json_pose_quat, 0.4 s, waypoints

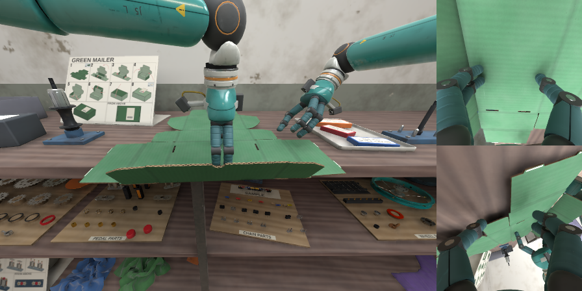R 597 -203 50, -22 61 -76, -97 -5 25, 78, tips 0 -48 145, 12 47 147, -12 47 147. L 500 -4 23, 14 0 -99, 99 5 14, 88, tips 0 54 146, 12 -51 147, -12 -51 147. Base. Head 0 25. Camera 198 0 181, 91 0 -42, 0 -100 0
{"right": {"position": [0.597, -0.203, 0.050], "rotation": [0.139, -0.650, 0.677, 0.317], "gripper": 0.078, "thumb": [0.000, -0.048, 0.145], "index": [0.012, 0.047, 0.147], "middle": [-0.012, 0.047, 0.147]}, "left": {"position": [0.500, -0.004, 0.023], "rotation": [0.049, 0.689, 0.722, 0.047], "gripper": 0.088, "thumb": [0.000, 0.054, 0.146], "index": [0.012, -0.051, 0.147], "middle": [-0.012, -0.051, 0.147]}, "base": [0.000, 0.000, 0.000], "head": [0.001, 0.438]}

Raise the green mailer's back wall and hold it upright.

{"right": {"position": [0.600, -0.202, 0.041], "rotation": [0.139, -0.640, 0.677, 0.335], "middle": [-0.012, 0.047, 0.146]}, "left": {"position": [0.499, -0.002, 0.021], "rotation": [0.101, 0.683, 0.715, 0.105], "gripper": 0.086, "thumb": [0.000, 0.052, 0.146], "index": [0.012, -0.050, 0.147], "middle": [-0.012, -0.050, 0.147]}, "base": [0.000, 0.001, 0.000]}
